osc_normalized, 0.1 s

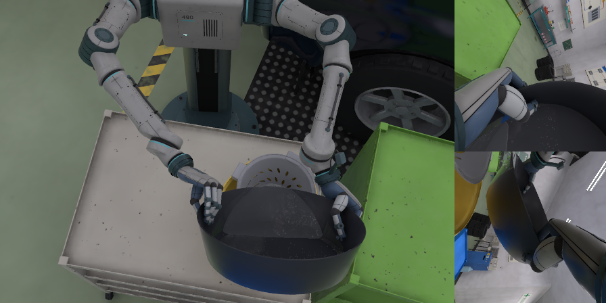R 785 70 1212, 97 10 -20, -2 93 37, 0, tips 15 35 122, 22 49 119, 5 49 123, -13 53 119, -27 60 107. L 803 400 1198, 99 -15 4, -15 -88 46, 0, tips 16 -37 119, 21 -50 120, 4 -51 124, -11 -50 118, -28 -50 106. Camera 1095 103 2352, -39 0 -92, -5 100 2

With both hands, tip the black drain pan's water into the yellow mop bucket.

[-0.003, 0.001, 0.001, 0.002, -0.011, 0.002, 1.00, 0.000, 0.000, 0.000, 0.000, 0.000, 0.000, 0.000, 0.000, 0.000, 0.000, 0.000, 0.000, 0.000, 0.000, 0.000, -0.002, 0.002, 0.004, 0.000, -0.021, 0.004, 1.00, 0.000, 0.000, 0.000, 0.000, 0.000, 0.000, 0.000, 0.000, 0.000, 0.000, 0.000, 0.000, 0.000, 0.000, 0.000]
